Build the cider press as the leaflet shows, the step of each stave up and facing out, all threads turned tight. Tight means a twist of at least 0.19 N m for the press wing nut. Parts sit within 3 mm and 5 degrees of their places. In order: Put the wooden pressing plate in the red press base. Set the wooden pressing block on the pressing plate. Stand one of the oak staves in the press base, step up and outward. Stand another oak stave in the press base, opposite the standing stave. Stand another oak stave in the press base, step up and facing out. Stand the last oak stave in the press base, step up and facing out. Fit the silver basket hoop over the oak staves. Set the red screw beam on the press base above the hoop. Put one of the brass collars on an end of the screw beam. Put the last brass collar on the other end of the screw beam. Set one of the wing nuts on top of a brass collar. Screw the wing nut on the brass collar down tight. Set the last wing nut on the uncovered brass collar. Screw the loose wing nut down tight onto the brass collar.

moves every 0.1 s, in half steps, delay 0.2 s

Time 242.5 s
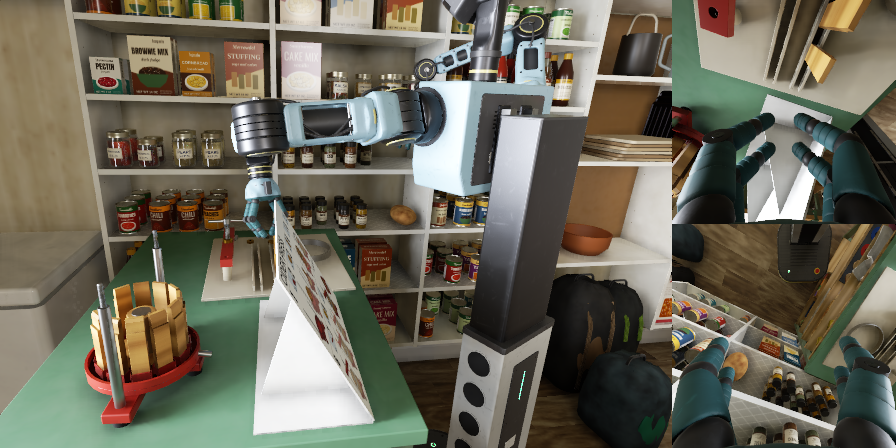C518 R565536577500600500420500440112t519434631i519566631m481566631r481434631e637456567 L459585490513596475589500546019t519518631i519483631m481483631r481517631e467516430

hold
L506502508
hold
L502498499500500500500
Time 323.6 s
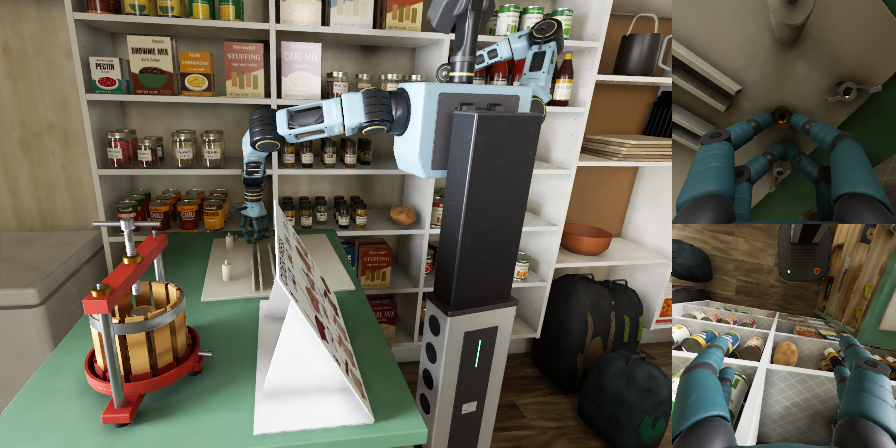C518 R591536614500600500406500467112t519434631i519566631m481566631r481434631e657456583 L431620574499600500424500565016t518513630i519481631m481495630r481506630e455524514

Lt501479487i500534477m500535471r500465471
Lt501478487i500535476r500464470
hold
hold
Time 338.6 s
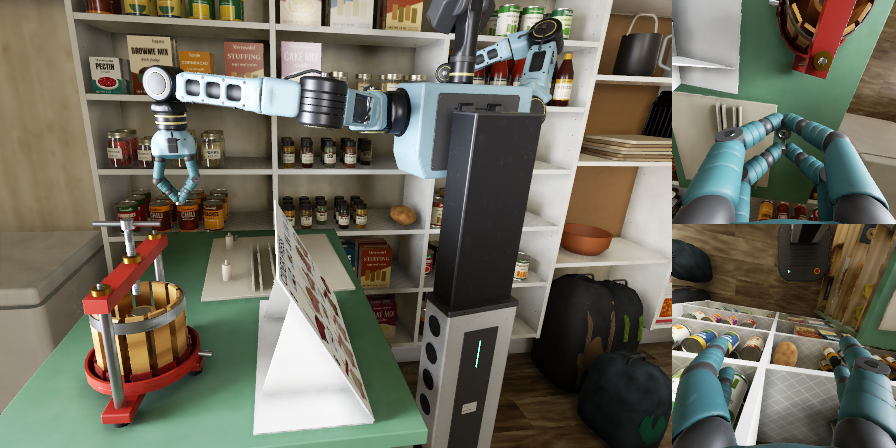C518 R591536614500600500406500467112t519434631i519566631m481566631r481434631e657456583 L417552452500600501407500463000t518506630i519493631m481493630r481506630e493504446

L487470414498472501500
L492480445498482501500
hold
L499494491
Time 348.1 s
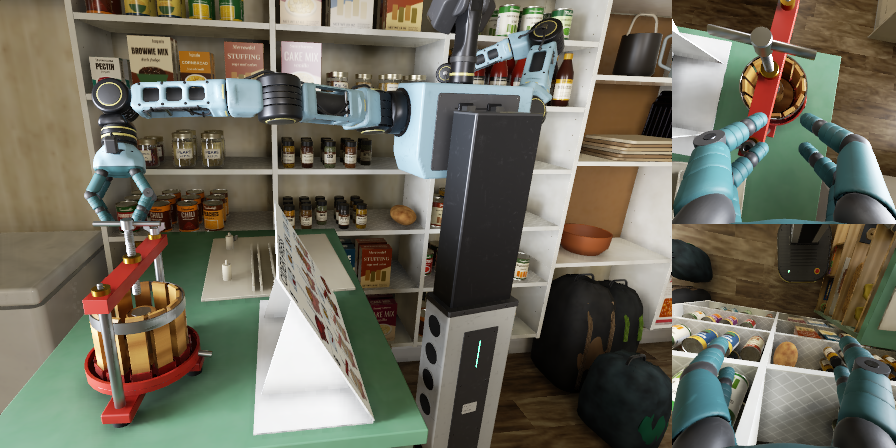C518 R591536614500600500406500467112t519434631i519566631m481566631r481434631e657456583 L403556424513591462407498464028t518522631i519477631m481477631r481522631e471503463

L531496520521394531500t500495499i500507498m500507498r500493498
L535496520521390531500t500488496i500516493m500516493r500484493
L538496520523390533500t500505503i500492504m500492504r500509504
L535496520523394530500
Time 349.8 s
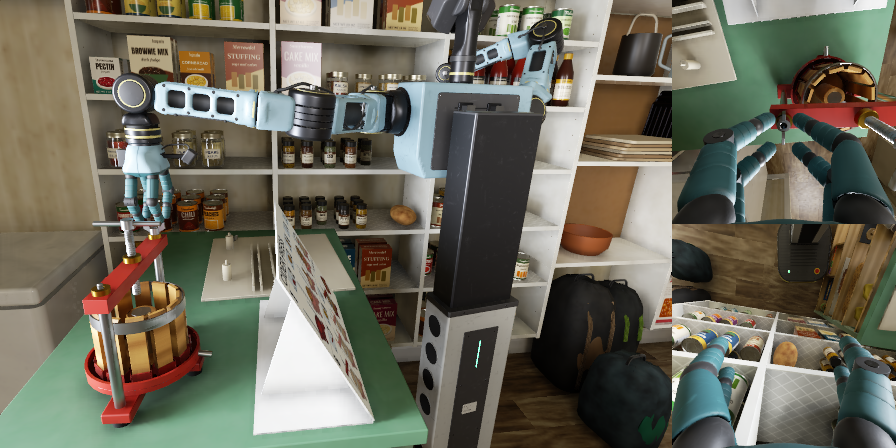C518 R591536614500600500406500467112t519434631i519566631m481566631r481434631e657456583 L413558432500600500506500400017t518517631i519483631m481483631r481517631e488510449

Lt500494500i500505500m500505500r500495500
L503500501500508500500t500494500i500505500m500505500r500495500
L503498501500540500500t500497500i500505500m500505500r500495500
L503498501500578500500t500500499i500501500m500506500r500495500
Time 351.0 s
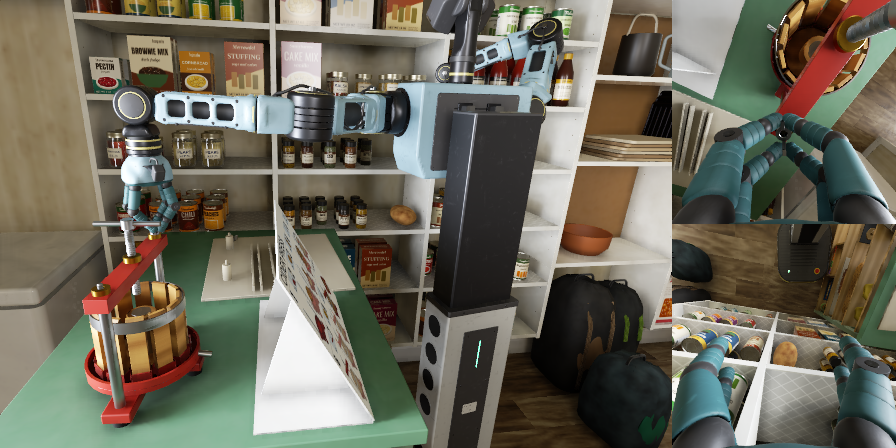C518 R591536614500600500406500467112t519434631i519566631m481566631r481434631e657457583 L413562432500600500416500446000t518505630i519492631m481494631r481507631e488510449

L503498501501622502500e501502497
L503498501501622502500
L504498499501618502500
L504498499500614500500
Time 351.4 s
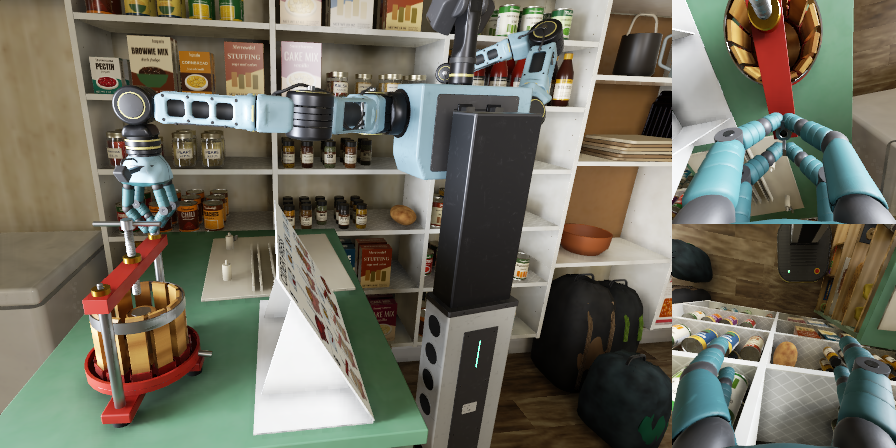C518 R591536614500600500406500467112t519434631i519566631m481566631r481434631e657457583 L413562432501600500401501514000t518505630i519492631m481494631r481507631e487510449

L504498499500610500500
L504498499500604500500e497502499
L504498499500576500500
Lt500474483m500536470
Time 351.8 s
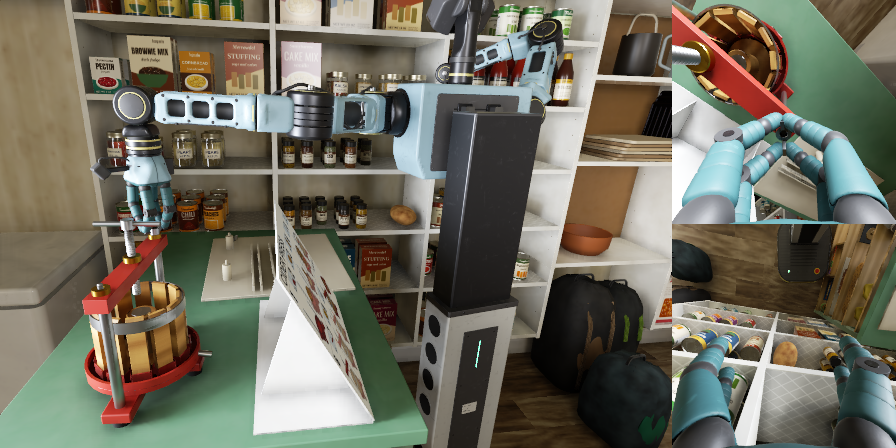C518 R591536614500600500406500467112t519434631i519566631m481566631r481434631e657457583 L413562432500600500431500572000t518505630i519492631m481494631r481507631e488509449

hold
hold
hold
hold
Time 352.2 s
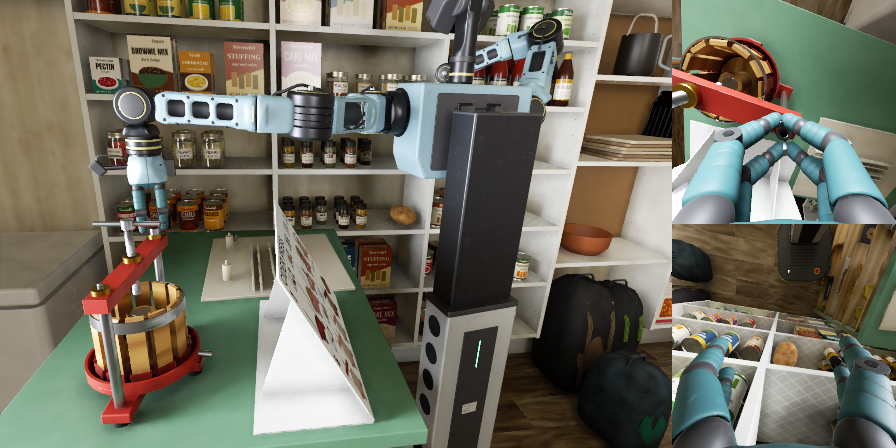C518 R591536614500600500406500467112t519434631i519566631m481566631r481434631e657456583 L413562432500600499457501590000t519504630i519491631m481495630r481508631e488510449

Lt500486493i500523487m500520488r500477487
Lt500499500i500499500m500501500r500501500
Lt500502500i500498500m500498500r500502500
Lt500504500i500496500m500496500r500503500
Lt500510499i500492499m500490499r500508499
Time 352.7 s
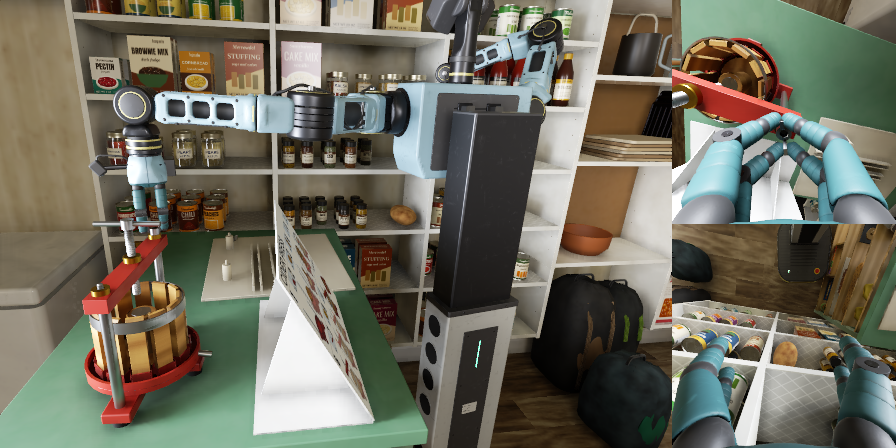C518 R591536614500600500406500467112t519434631i519566631m481566631r481434631e657456583 L413562432500600499457501590000t519505631i519489631m481494631r481510631e488510449

Lt500511500m500490500r500508499
L503498501t500507501i500497500r500505500
Lm500497501r500501500
L501488502r500499500
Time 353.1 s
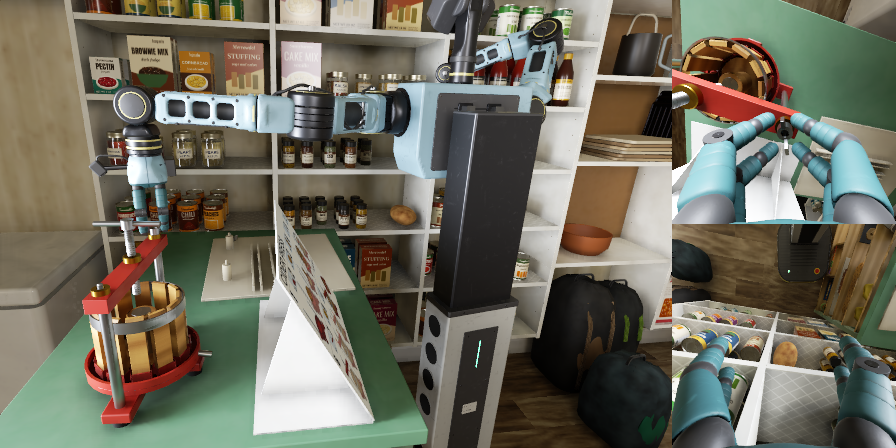C518 R591536614500600500406500467112t519434631i519566631m481566631r481434631e657456583 L413562432500600499458501591017t519516630i519482631m481485630r481518631e488510449

L503474501
L503460505500502500500
L503452512500504500500
L503464532500508500500
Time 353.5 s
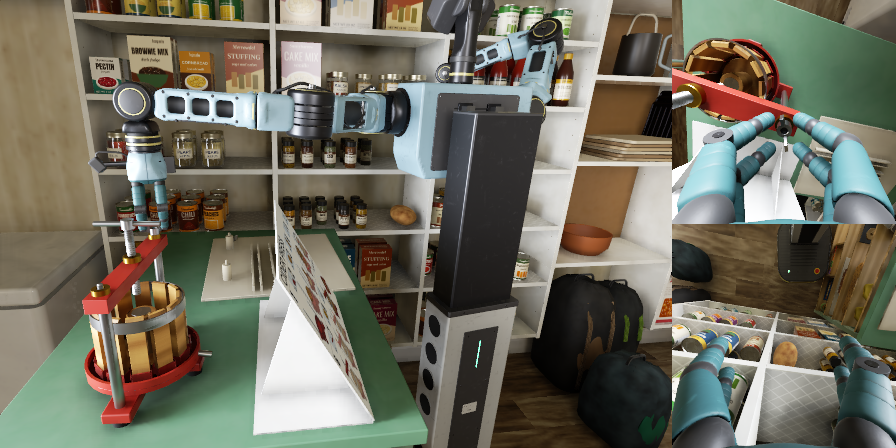C518 R591536614500600500406500467112t519434631i519566631m481566631r481434631e657456583 L413560432500600499458501591018t519517631i519483631m481483631r481518631e488509449

L503492561500512500500
L502518588500516500500e508516494
L502536613502520499500e505524497
L501544625503522501500e497524499
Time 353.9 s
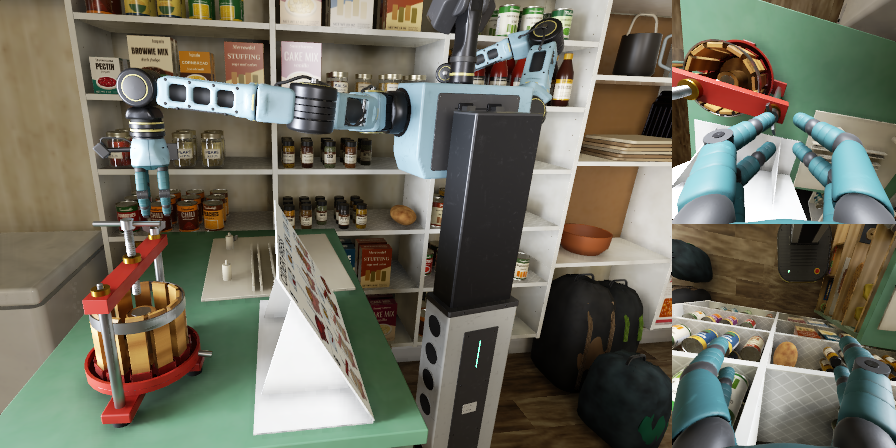C518 R591536614500600500406500467112t519434631i519566631m481566631r481434631e657456583 L413555439500600499463501593018t519517631i519483631m481483631r481518631e488507448

L502546631503522501500e493522505
L502548634503522501500e487520509
L505548635502524499500e472520516
L503548636502524499500e464514522
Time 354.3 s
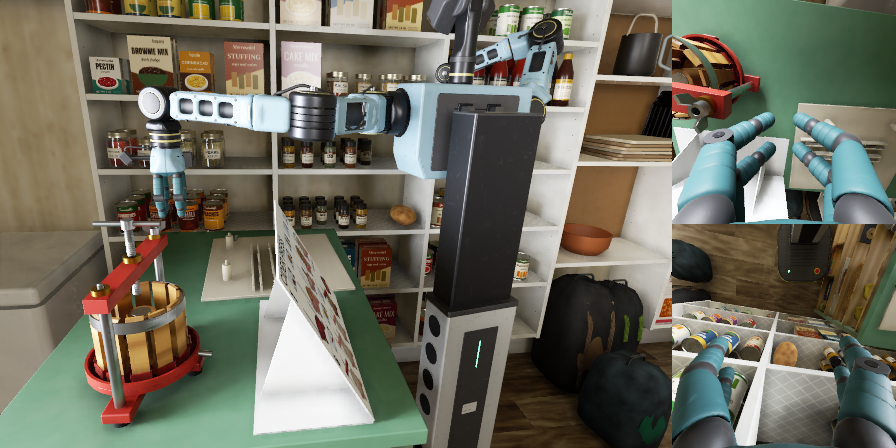C518 R591536614500600500406500467112t519434631i519566631m481566631r481434631e657457583 L412563459500600499474501597018t519517631i519483631m481483631r481518631e489510448

L502548634500524500500e462512526
L502548634501524502500e458514531
Re498496501 L502546634503524501500e451512538
L504546633503522501500e447506543
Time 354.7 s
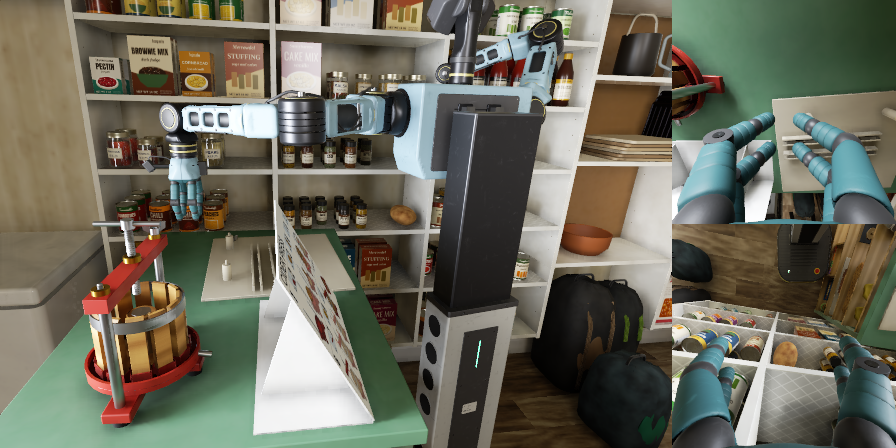C518 R591536614500600500406500467112t519434631i519566631m481566631r481434631e657457583 L412571482500600499488501599018t519517631i519483631m481483631r481518631e483513451

L502548631503522501500e444504550
L502546631503522501500e440506561
L502546631501524502500e438502569
L502546631500524500500e438500579
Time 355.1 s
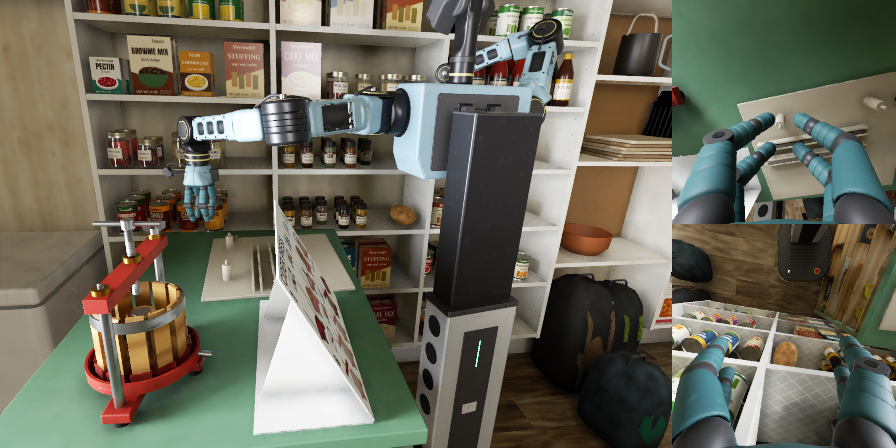C518 R591536614500600500406500467112t519434631i519566631m481566631r481434631e657457583 L412579504500600499501501600018t519517631i519483631m481483631r481518631e475514458

L502548631500524500500e440500587
L502546631503522501500
L502546631503522501500
L502546631501524502500
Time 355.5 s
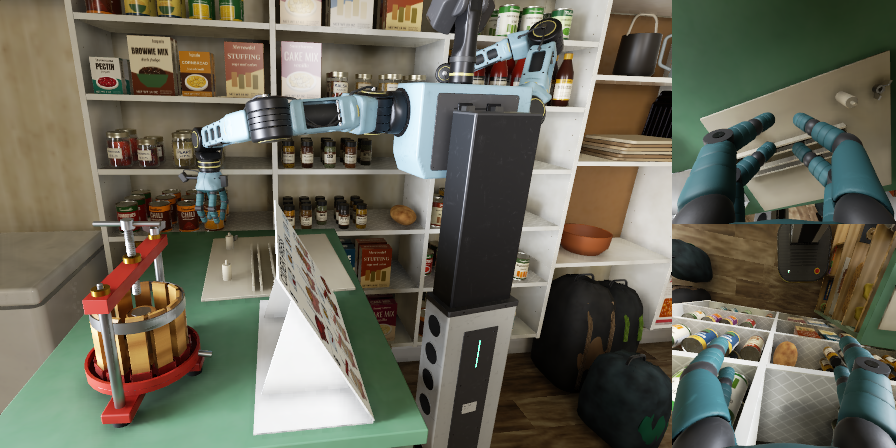C518 R591536614500600500406500467112t519434631i519566631m481566631r481434631e657456583 L412588527501600499515501599018t519517631i519483631m481483631r481518631e464514471

L502546631501524502500
L501546633501524502500
L501546633503522501500
L501548623503522501500
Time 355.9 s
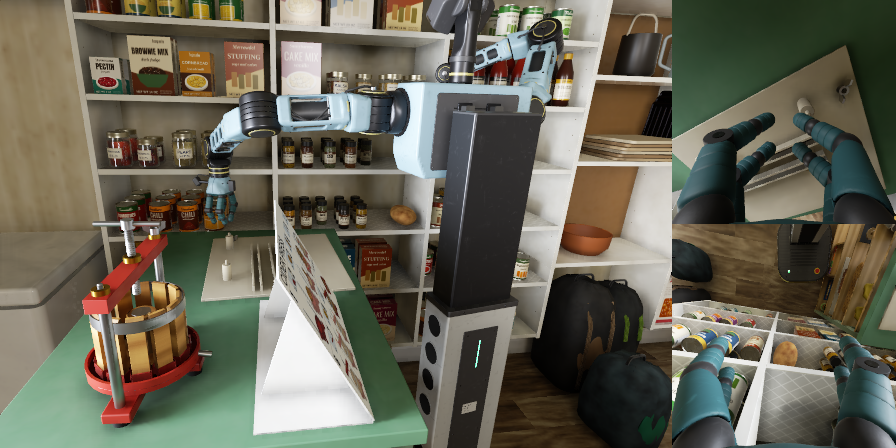C518 R591536614500600500406500467112t519434631i519566631m481566631r481434631e657456583 L412596549501600499528501596018t519517631i519483631m481483631r481518631e456513490

L502552610501520502500
L503552583502518503500
L502552552502514503500
L501540523
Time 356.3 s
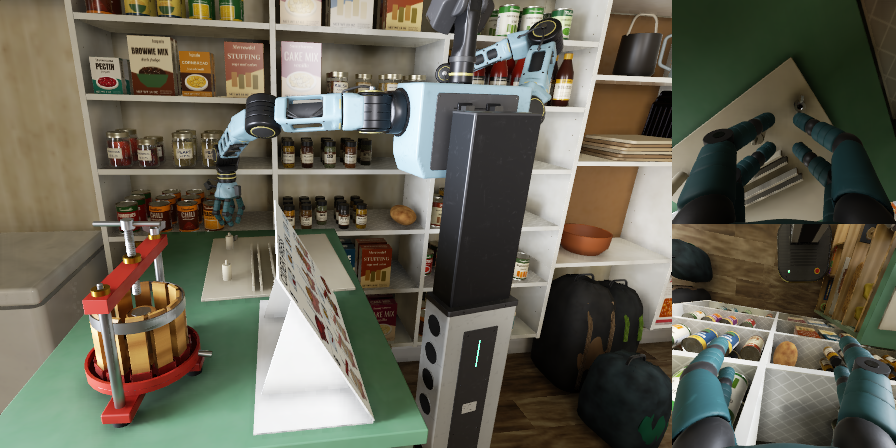C518 R591536614500600500406500467112t519434631i519566631m481566631r481434631e657456583 L412605569501600499540501592018t519517631i519483631m481483631r481518631e453515513

L502524506501504502500
L503508501
hold
hold
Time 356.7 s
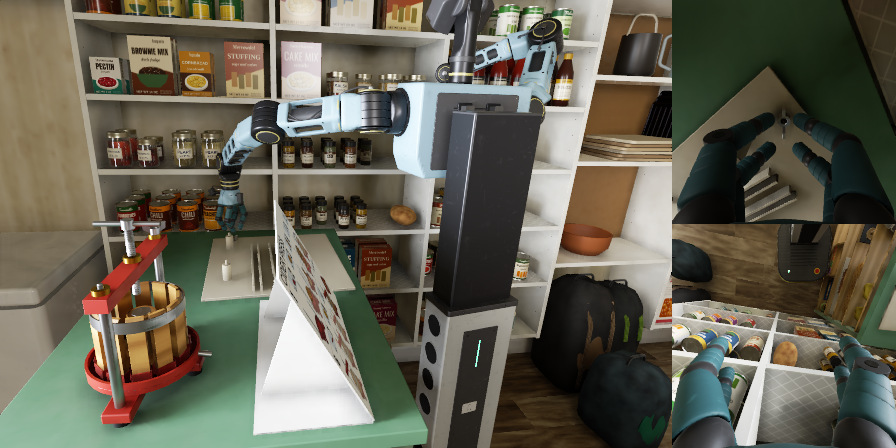C518 R591536614500600500406500467112t519434631i519566631m481566631r481434631e657456583 L412611574500600499544500590018t519517631i519483631m481483631r481518631e455519522

hold
hold
hold
L502496496
hold
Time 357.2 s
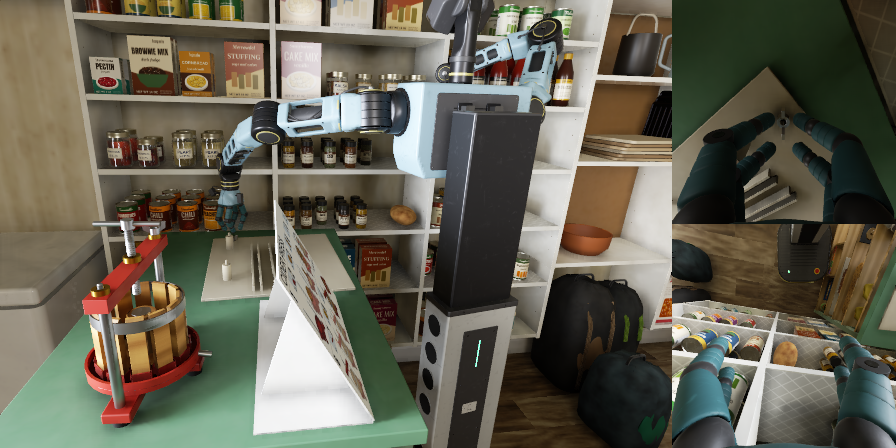C518 R591536614500600500406500467112t519434631i519566631m481566631r481434631e657456583 L412611575500600500545500590018t519517631i519483631m481483631r481518631e455520523

hold
hold
L503510498
L503524498
L505534497500498500500
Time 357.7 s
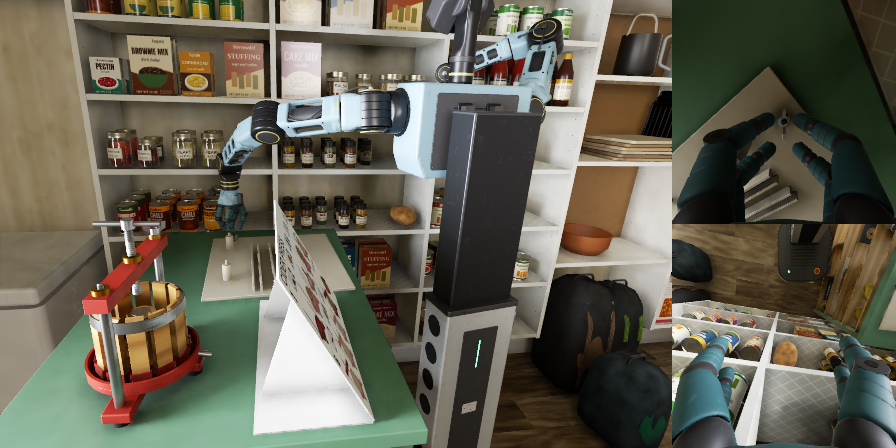C518 R591536614500600500406500467112t519434631i519566631m481566631r481434631e657456583 L412611574500600500545500590018t519517631i519483631m481483631r481518631e455519522

L505534497t500494500i500505500m500506500r500495500
L505526497
L503516498t500494500i500505500m500506500
Lt500494500i500505500m500506500r500495500
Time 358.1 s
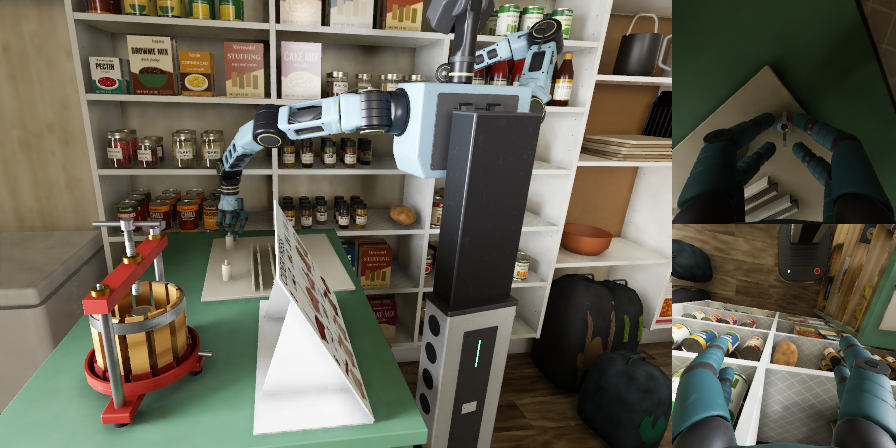C518 R591536614500600500406500467112t519434631i519566631m481566631r481434631e657456583 L412616574500600499544500590016t519516631i519484631m481484631r481517631e456522524

Lt500494500i500505500m500506500r500495500
Lt500494500i500505500m500506500r500495500
Lt500499500i500501500r500495500
Lt500489494i500517491m500516491r500485492
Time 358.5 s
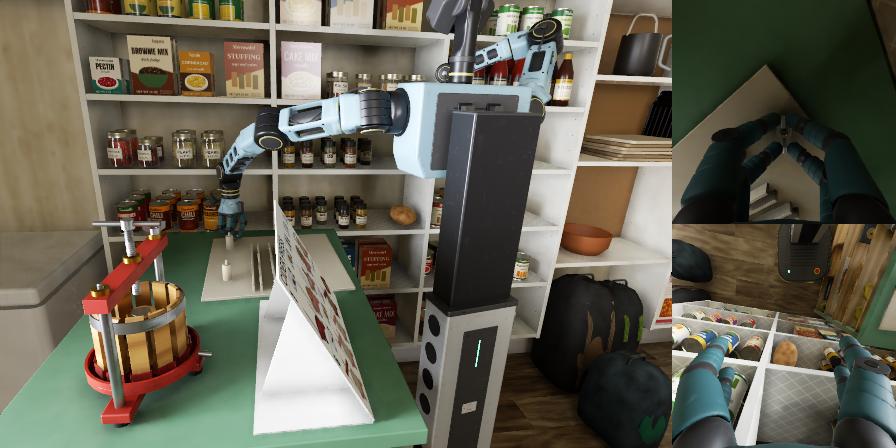C518 R591536614500600500406500467112t519434631i519566631m481566631r481434631e657456583 L412618574500600500544500590002t519508632i519490631m481492632r481511631e457524525

Lt500479486i500532479m500531478r500470480
L503490501t500472480i500541467m500540466r500461468
L504474499r500462470
L503444498t500474482m500538467
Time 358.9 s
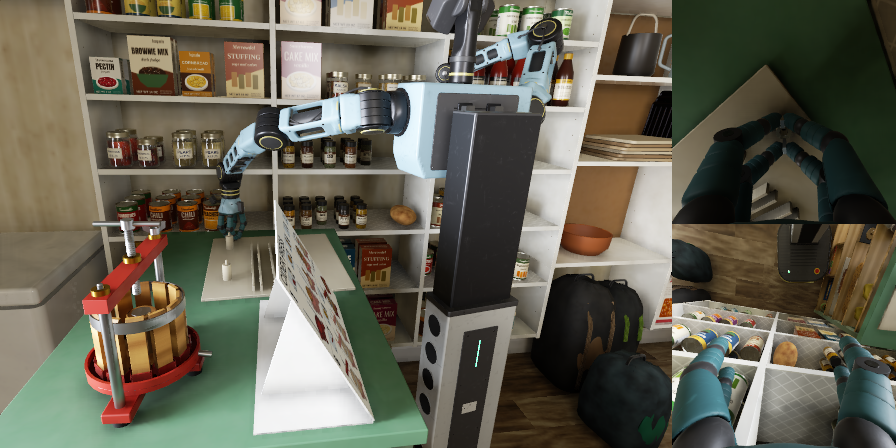C518 R591536614500600500406500467112t519434631i519566631m481566631r481434631e657456583 L412618574500600500544500590000t519505631i519491631m481494631r481508631e457524525

L503410493
L506388481
L509378460
L514384435
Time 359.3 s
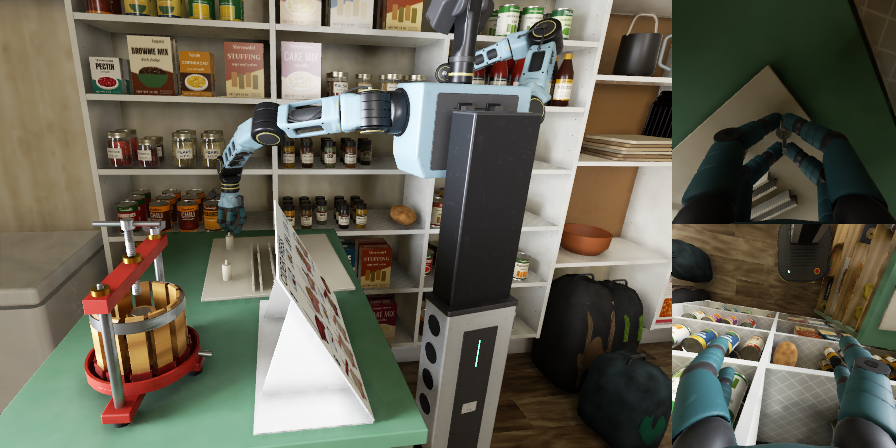C518 R591536614500600500406500467112t519434631i519566631m481566631r481434631e657456583 L412611574500600500544500590000t519505630i519492631m481495631r481508630e455519521

L519398410
L521414392
L521424382
L522428379e538518375
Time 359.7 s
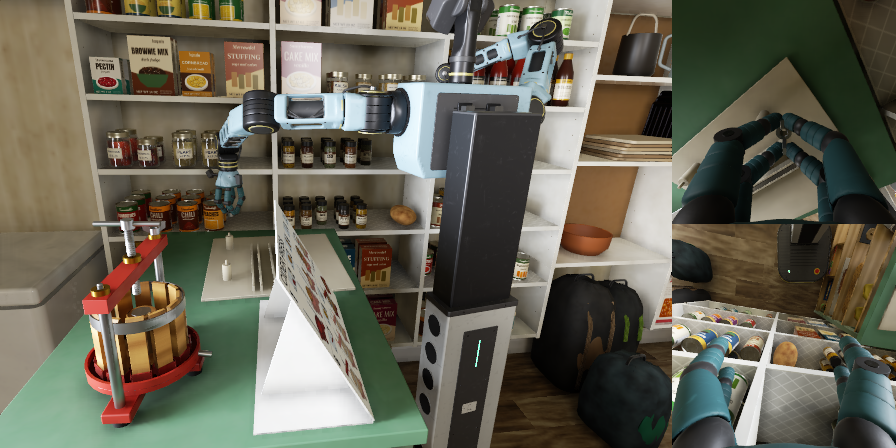C518 R591536614500600500406500467112t519434631i519566631m481566631r481434631e657456583 L414592565499600500544500590000t519505630i519492631m481495631r481508630e453512504

L523430378
L523432378
L522432376499500498500
L519432376e558526415
